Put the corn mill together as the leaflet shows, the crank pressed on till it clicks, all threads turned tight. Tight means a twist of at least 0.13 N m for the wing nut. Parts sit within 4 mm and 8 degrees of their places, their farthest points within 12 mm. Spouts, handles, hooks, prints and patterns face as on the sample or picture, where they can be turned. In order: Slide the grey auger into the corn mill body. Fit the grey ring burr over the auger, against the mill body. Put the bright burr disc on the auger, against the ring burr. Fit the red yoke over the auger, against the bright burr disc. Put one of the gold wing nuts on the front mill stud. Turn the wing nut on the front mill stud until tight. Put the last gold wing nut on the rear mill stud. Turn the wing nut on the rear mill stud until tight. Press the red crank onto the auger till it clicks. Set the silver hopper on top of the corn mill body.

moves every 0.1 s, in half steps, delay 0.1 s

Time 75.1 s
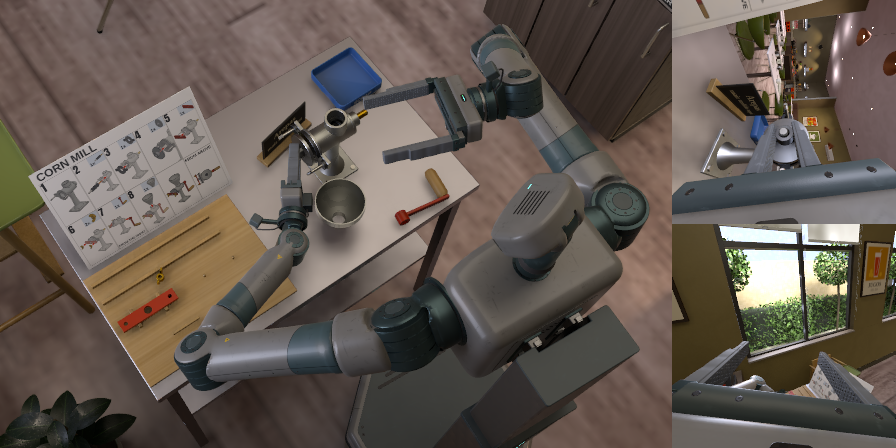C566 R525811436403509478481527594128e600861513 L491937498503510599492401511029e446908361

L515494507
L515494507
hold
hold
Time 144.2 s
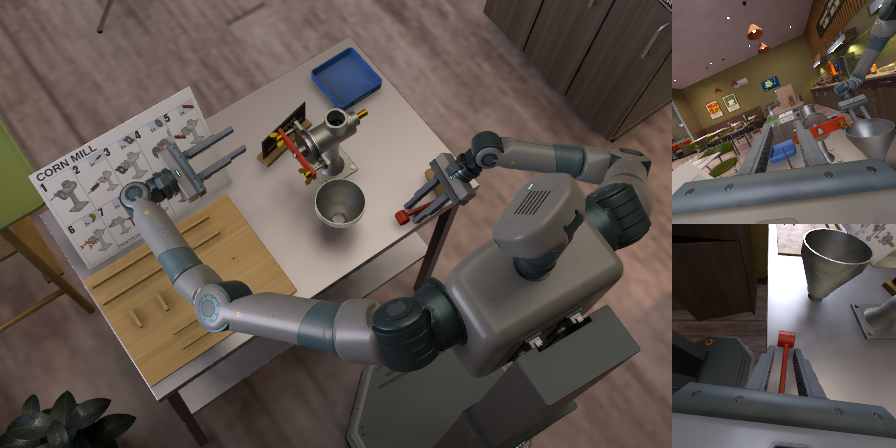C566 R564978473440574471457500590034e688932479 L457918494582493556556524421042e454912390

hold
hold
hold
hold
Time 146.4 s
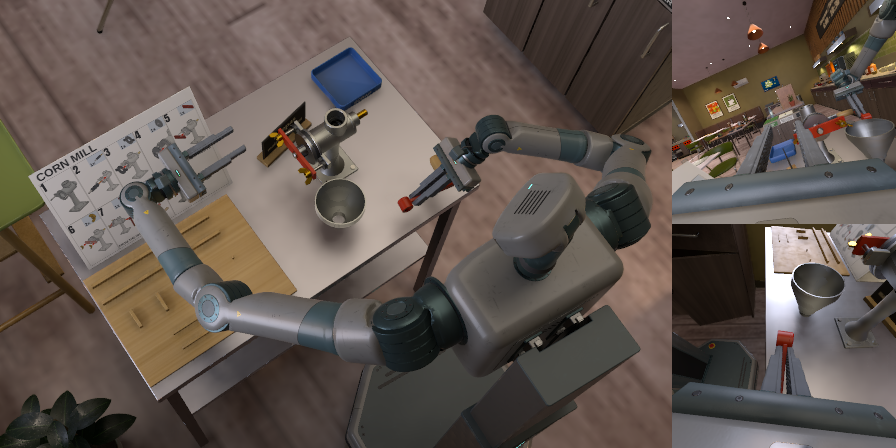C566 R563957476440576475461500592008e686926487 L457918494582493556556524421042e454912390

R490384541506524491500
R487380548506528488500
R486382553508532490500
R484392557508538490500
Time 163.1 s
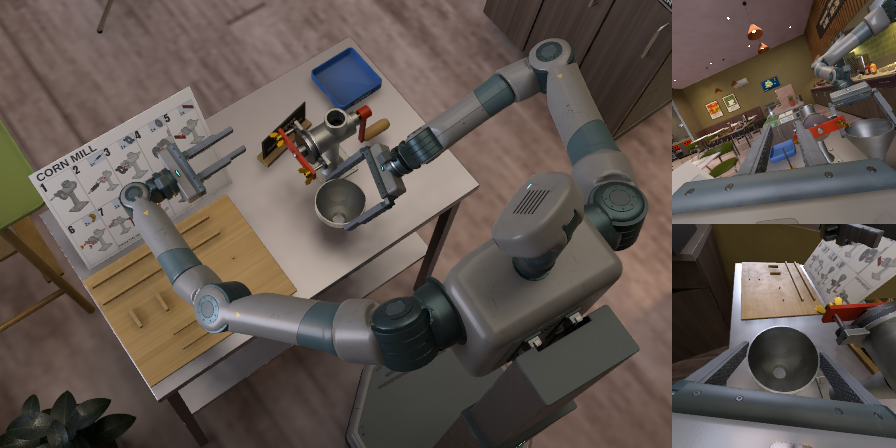C566 R515955469429566477470500595128e635884519 L457918494582493556556524421042e454912389

hold
R502500499
hold
R502498499500502500460
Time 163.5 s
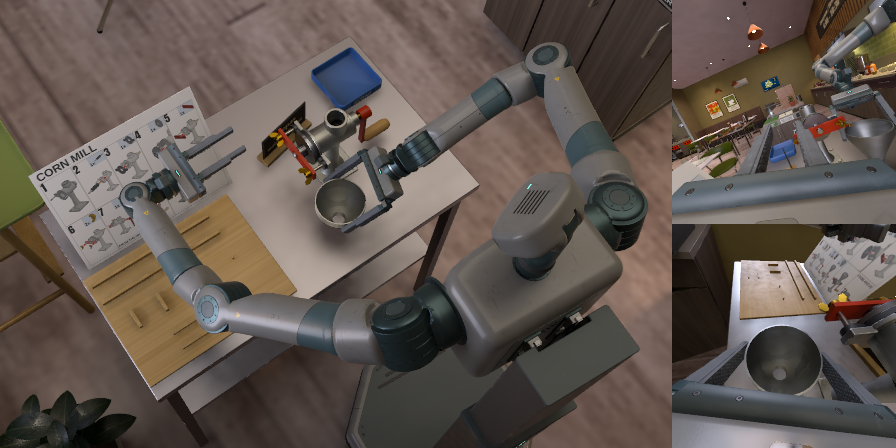C566 R514956469429566477470500595128e635885519 L457918494582493556556524421042e454912389

R502498499500500500460
R503498498500500500460
R504498499500500500490
R503498498500500500490
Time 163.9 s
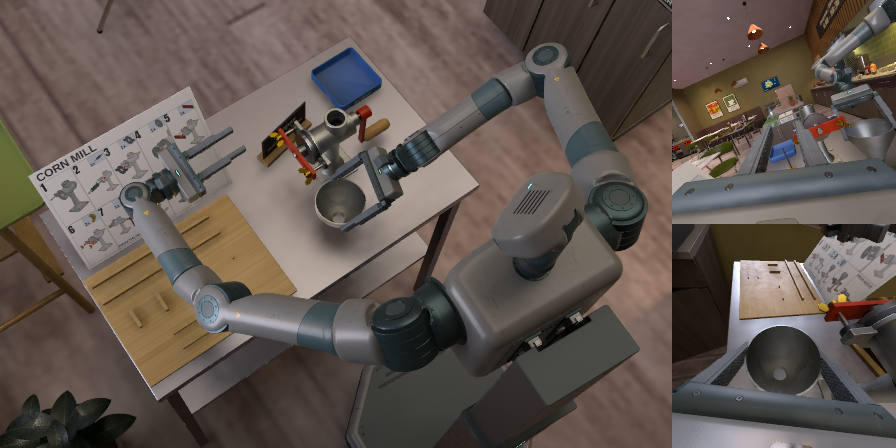C566 R514956469429566478470500595118e635885519 L457918494582493556556524421042e454912389

R503494498500500500490
R505488497
R509474492e499480506
R511456485e503472508
R517440476e506468508
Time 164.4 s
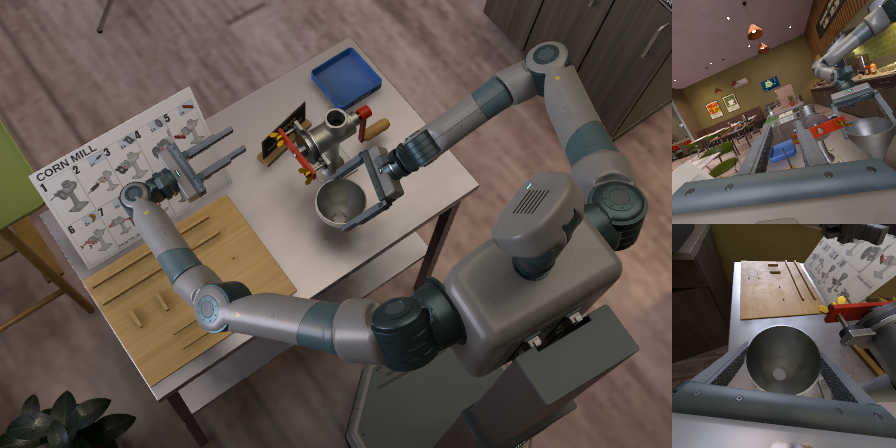C566 R515954468429567478470500595118e635883519 L457918494582493556556524421042e454912389

R523430470e510468508
R522438472e506472505
R517454479e505480504
R511474488e501488502
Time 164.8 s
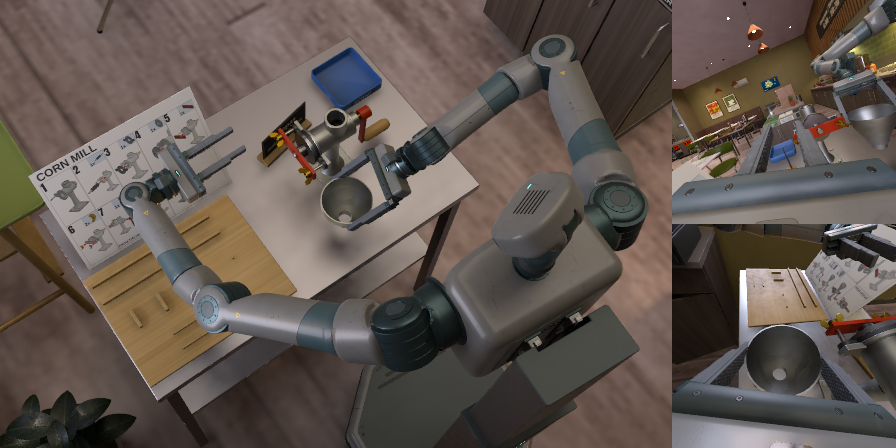C566 R518944463429567478470500595118e637879520 L457918494582493556556524421042e454912389

Re501492502
hold
hold
hold
R510484500501502502500
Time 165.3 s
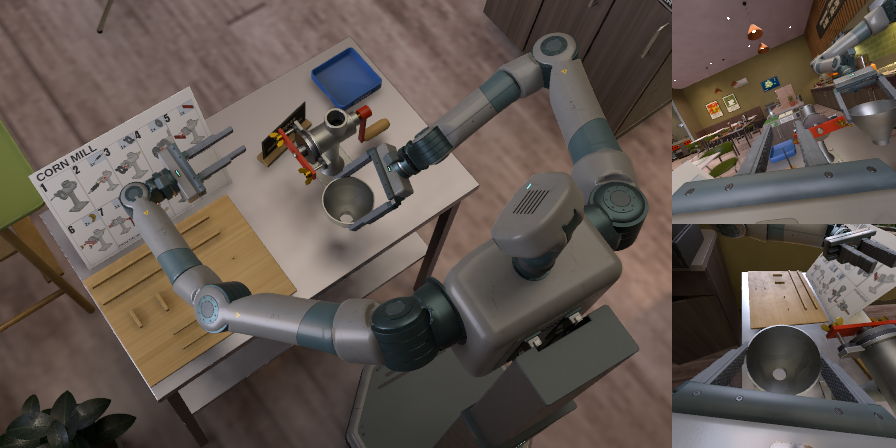C566 R518943463429567478470500595118e637878520 L457918494582493556556524421042e454912389

R519468504500504500500
R532442512500508500500
R541418520500512500500e544448511
R546396534501516502500e550430509
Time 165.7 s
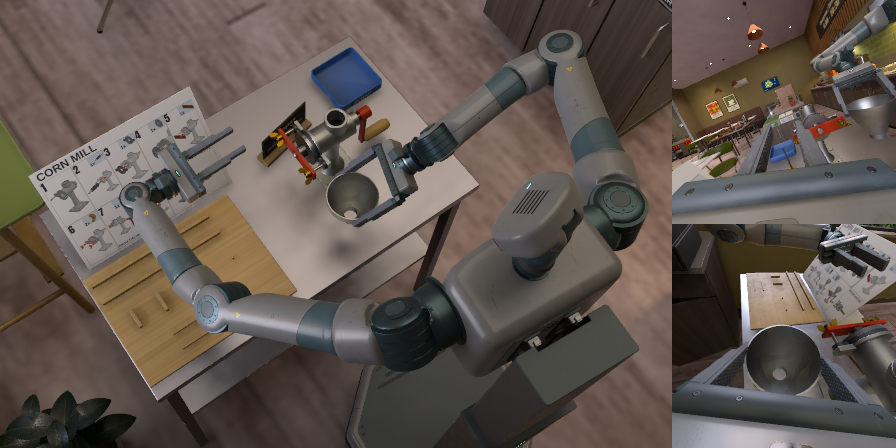C566 R521937464428567480473500596118e640876521 L457918494582493556556524421042e454912389

R542384546499520503500e555414509
R530378562498522501500
R517380574498522501500
R501382582500522500500
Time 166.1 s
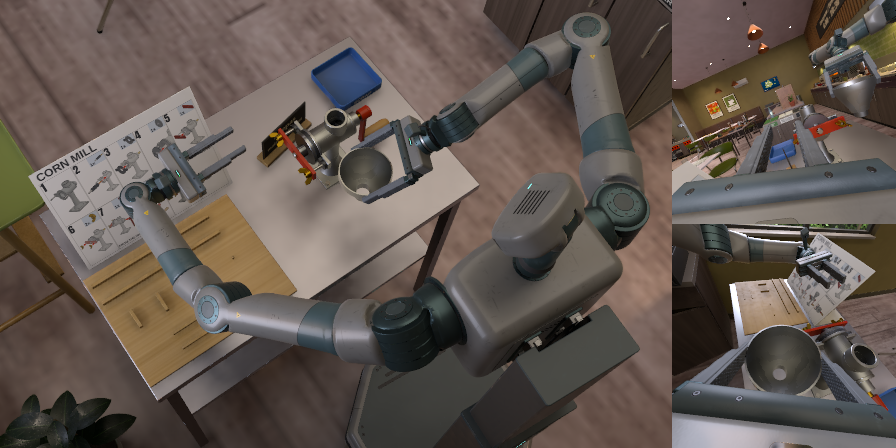C566 R527916474426567489486501599118e650860523 L457918494582493556556524421042e454912389

R489388590501524502500e518414495
R477394596501524502500e508420494
R466404602501524502500e495428493
R455416604500522500500e479446495
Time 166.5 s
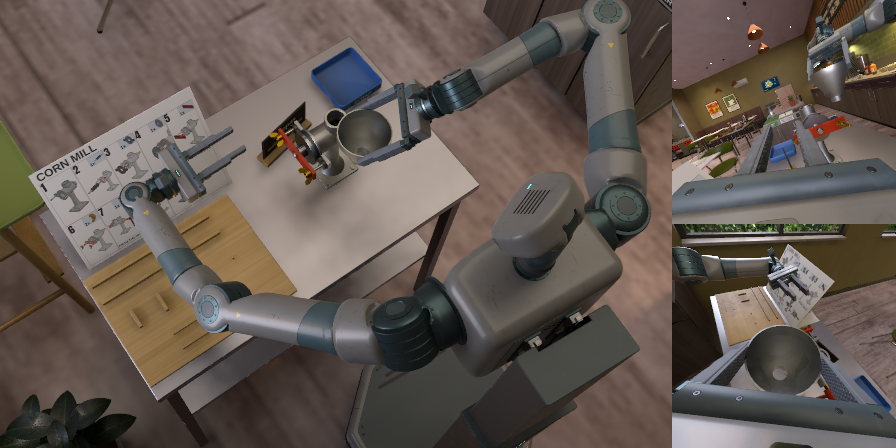C566 R525901488426567498498500600118e653849522 L457918494582493556556524421042e454912389

R445430604501520502500e468456496
R443454593501516502500
R450478579501514502500
R464504554
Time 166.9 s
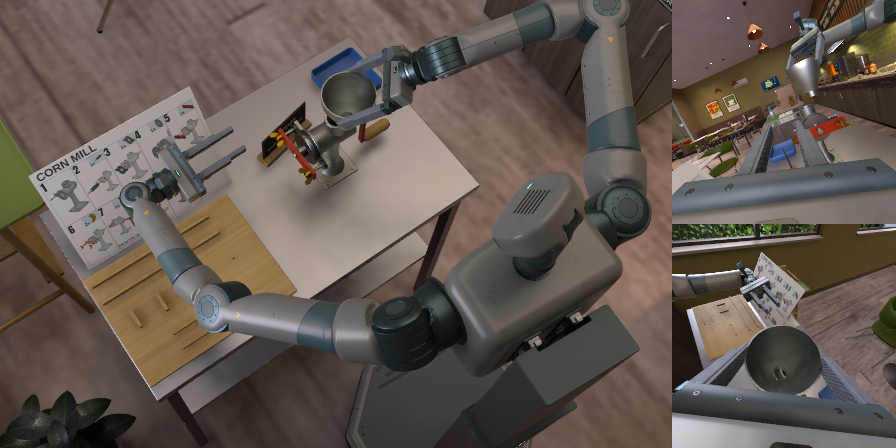C566 R515891505426567506508500600118e649840521 L457918494582493556556524421042e454912389

R480522531
R494528512
R501524502
R503512498
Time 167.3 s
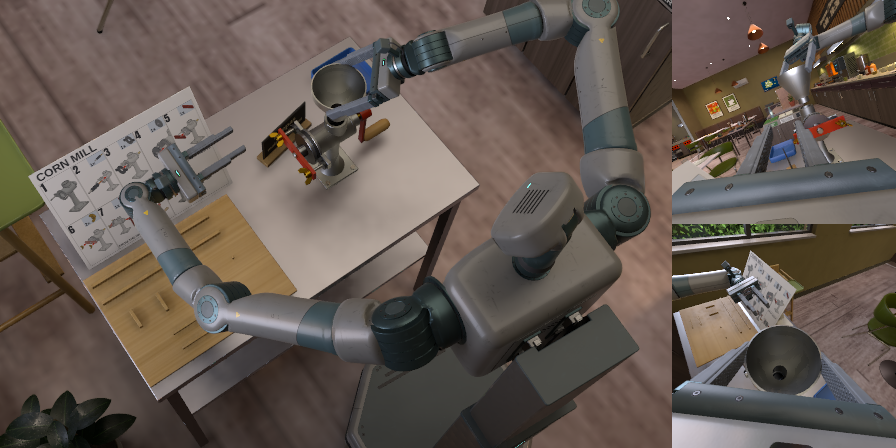C566 R511895511426567508511500599118e645843522 L457918494582493556556524421042e454912389

hold
hold
hold
hold
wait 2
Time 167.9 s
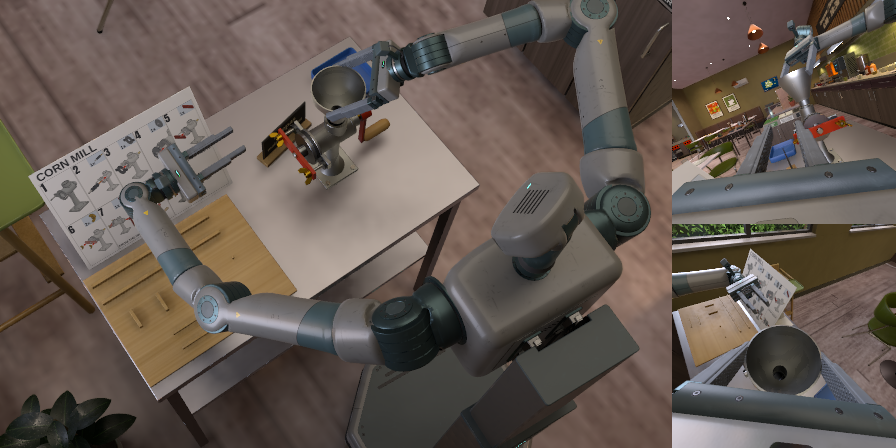C566 R511896511426567508511500599118e644844522 L457918494582493556556524421042e454912389

R503498498
R503502498501502502500
R503506498
R504508499
R504510499500500500500
R504510499e496506501
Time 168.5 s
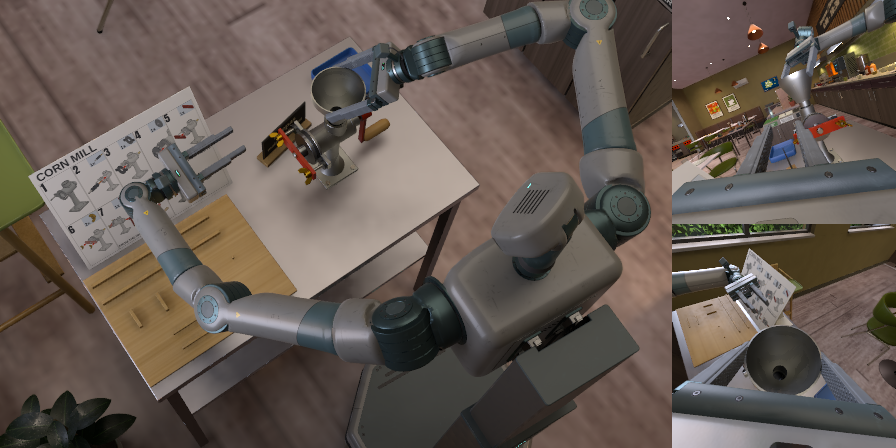C566 R511897511426567509512500599118e644845522 L457918494582493556556524421042e454912389

R503510498e496506501
R503512498e496506501
R503512498e496508501
R503512498e496510501
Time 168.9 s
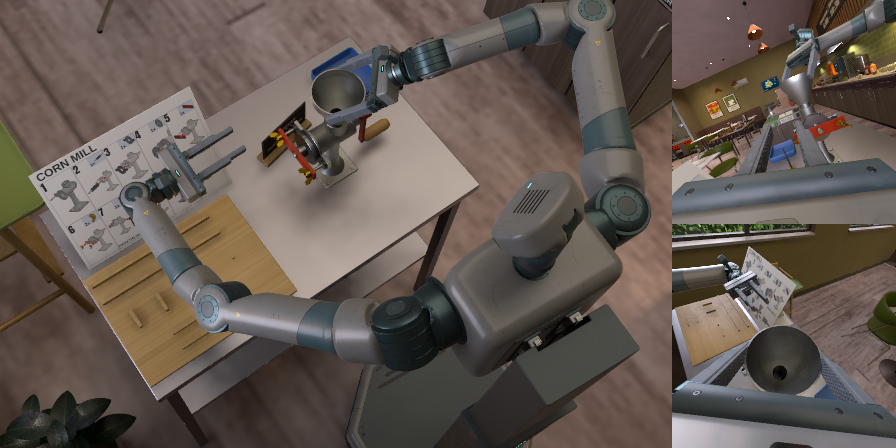C566 R511900511426567509512500599118e644846522 L457918494582493556556524421042e454912389

R505510497e496510501
R505510497e498510501
R503508498
R504506499
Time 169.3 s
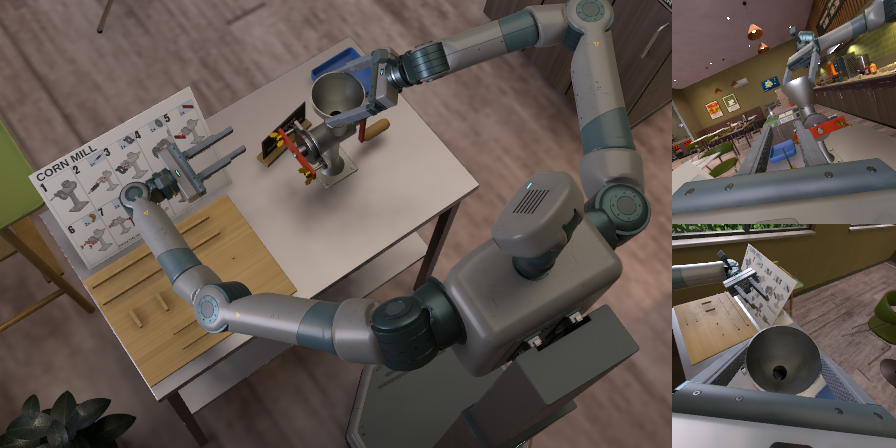C566 R511902511426567509512500599118e644848522 L457918494582493556556524421042e454912389

hold
hold
R503502498500500500510
hold
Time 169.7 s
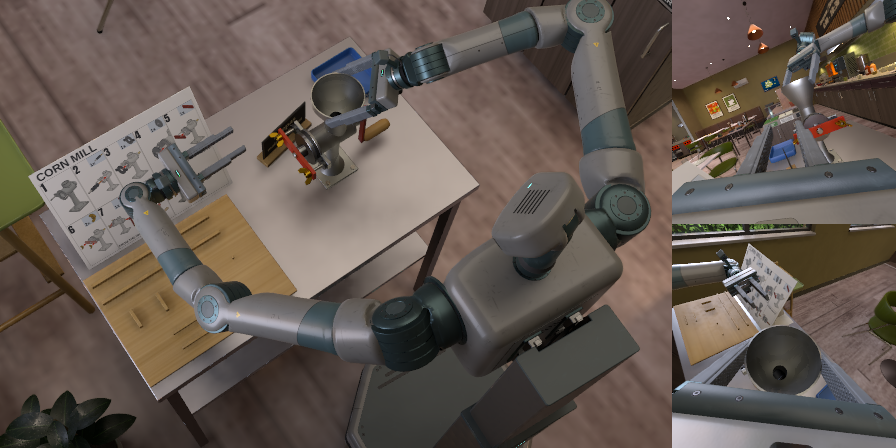C566 R511903511426566509512500599119e644848522 L457918494582493556556524421042e454912389

hold
hold
R506494498
R511484498
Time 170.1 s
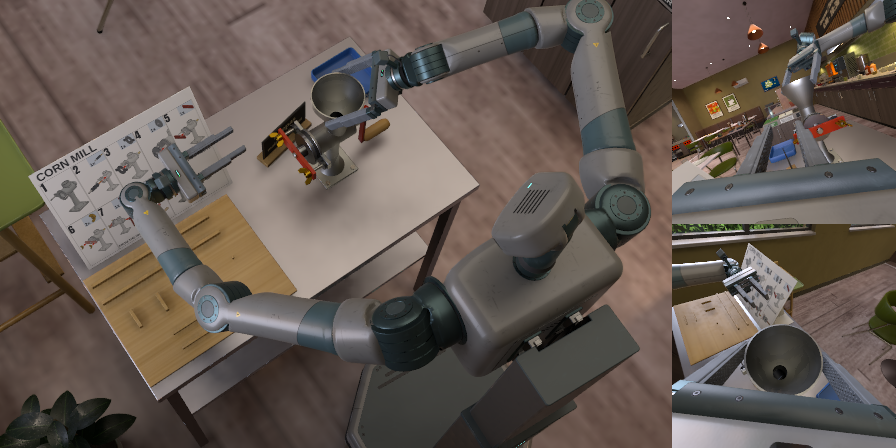C566 R511903511426567509512500599128e644849522 L457918494582493556556524421042e454912389

R519468496
R530448494
R540434494
R547422494e543450492
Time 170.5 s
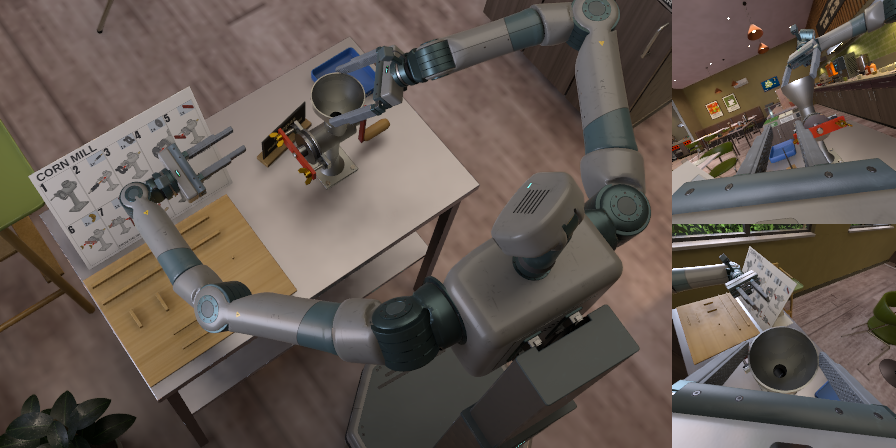C566 R514898511426566509512500599128e646846522 L457918494582493556556524421042e454912389

R550418492e546448490
R555414491e550450488
R559416491e553454485
R566418491e564456483
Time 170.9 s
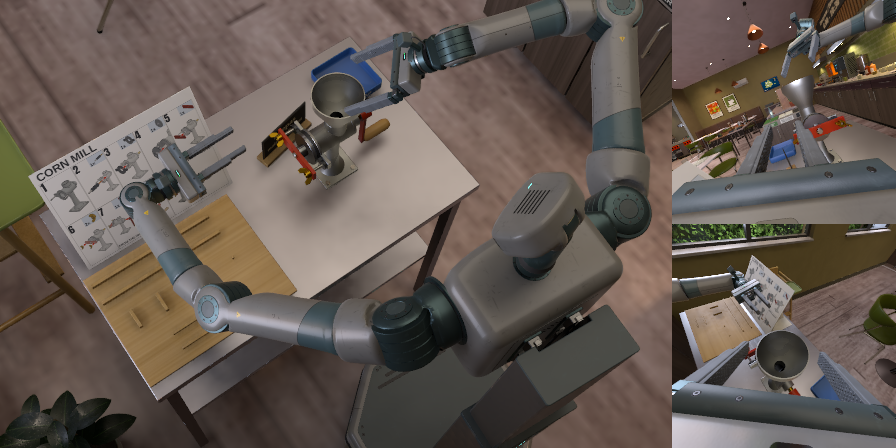C566 R523883509426566509512500599128e657836520 L457918494582493556556524421042e454912389

R568424489
R559440491500500500500
R543458492
R524478496
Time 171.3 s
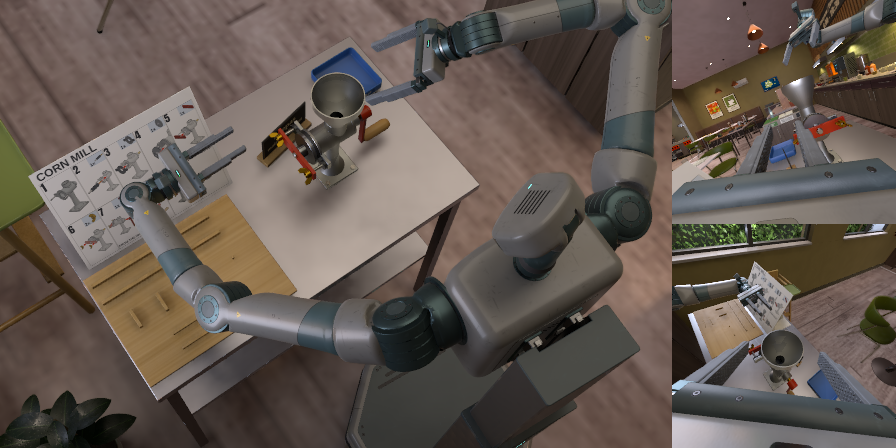C566 R533872508426566509512500599128e665831517 L458918494582493556556524421042e454912389

hold
hold
hold
R503498498
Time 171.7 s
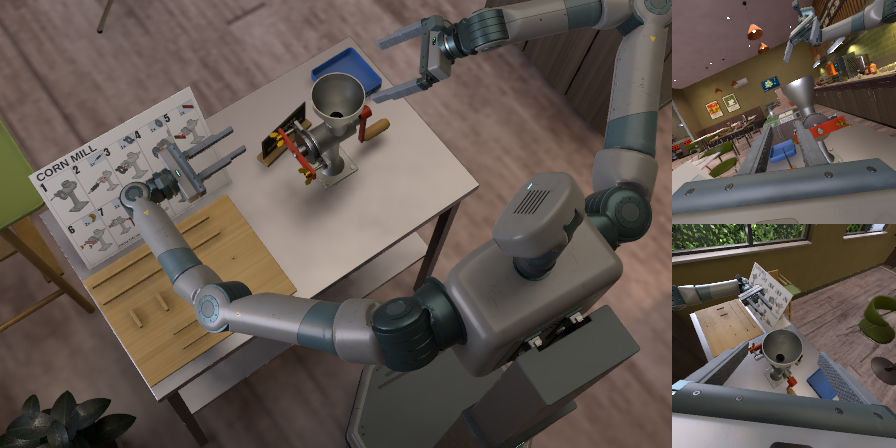C566 R534871508426567509512500599128e668830517 L457918494582493556556524421042e454912389

hold
hold
hold
hold
hold
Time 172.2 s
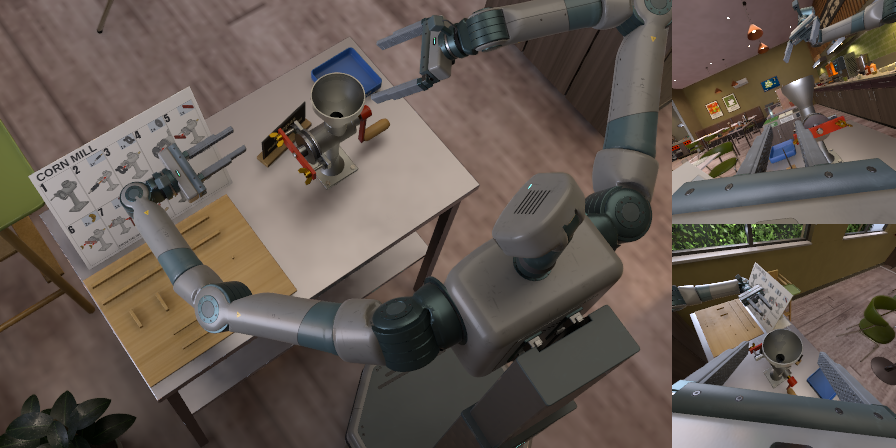C566 R534871508426567509512500599128e668830517 L458918494582493556556524421042e454912389

hold
hold
hold
hold
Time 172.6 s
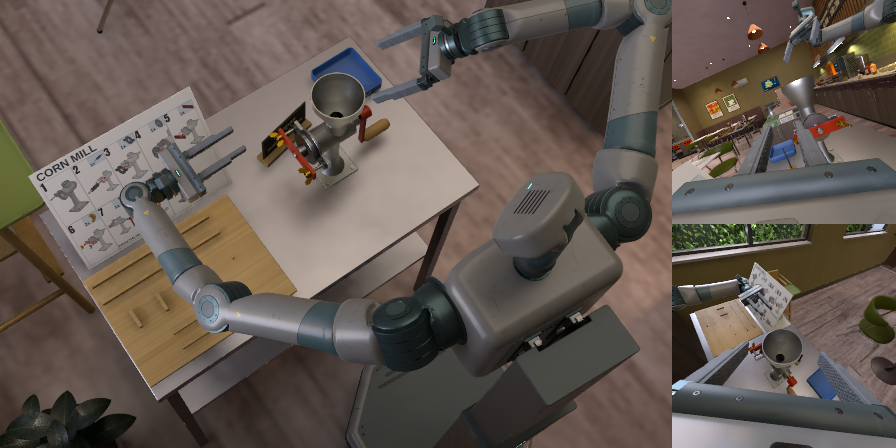C566 R534871508426567509512500599128e668830517 L457918494582493556556524421042e454912389

hold
hold
hold
hold
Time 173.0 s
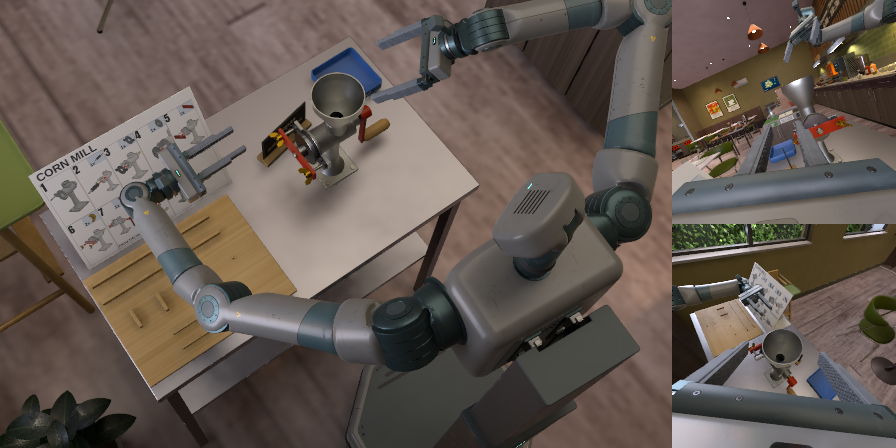C566 R534871508426567509512500599128e668830517 L457918494582493556556524421042e454912389

done
